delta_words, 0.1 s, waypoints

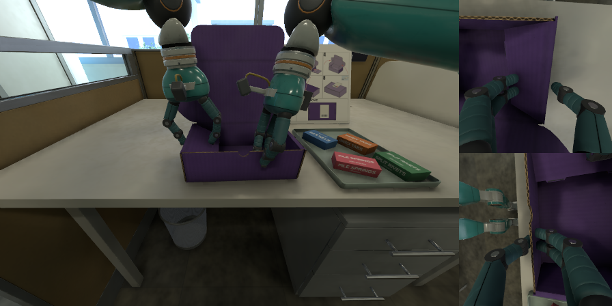R 68 169 252, -21 96 -21, -4 20 98, 0, tips 0 -8 144, 12 5 146, -12 6 145. L -77 162 330, 8 100 0, -100 8 -4, 52, tips 0 34 145, 12 -35 146, -12 -35 147. Base. Head 0 32. Camera 224, 0 53 85, 100 0 0

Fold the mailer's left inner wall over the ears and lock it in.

R right 1 down 6 near 1 tipnear 1 tipleft 1t500524486i500483491m500485493 L down 1 tipaway 0 close 3t500498500i500502500m500501500 B500500500 E497500
